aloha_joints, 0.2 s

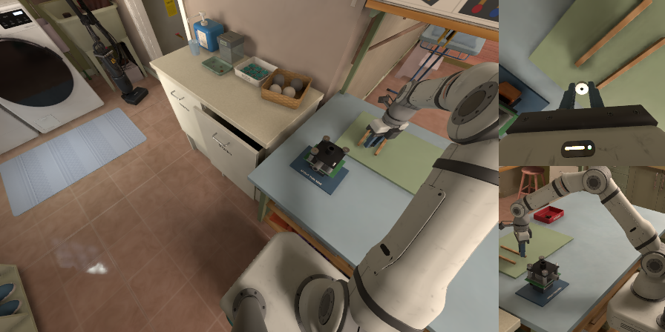R joints -15 38 87 0 55 -39, 640 159 64, -1 0 -100, 81 -59 -1, 24. Torso joints 489. Base. Camera -26 197 626, 38 37 -85, 69 -72 0
[-0.266, 0.668, 1.516, 0.005, 0.963, -0.682, 0.22, 0.489, 0.000, 0.000, 0.000]

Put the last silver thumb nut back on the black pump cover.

[-0.295, 0.558, 1.600, 0.002, 0.990, -1.019, 0.18, 0.489, 0.000, 0.000, 0.000]
